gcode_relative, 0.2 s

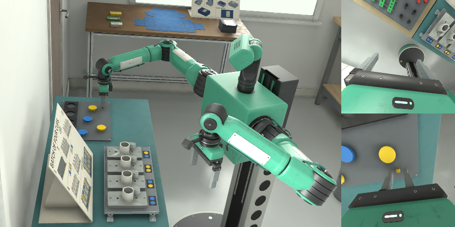R 445 -614 31, 0 0 -100, -33 -94 0, 29. L 474 379 337, 0 0 -100, 0 -100 0, 110. Camera 1174 1302 1228, -44 -74 -51, -89 45 12

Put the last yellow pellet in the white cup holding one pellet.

T1 G91 G1 X0.0 Y0.0 Z-3.5
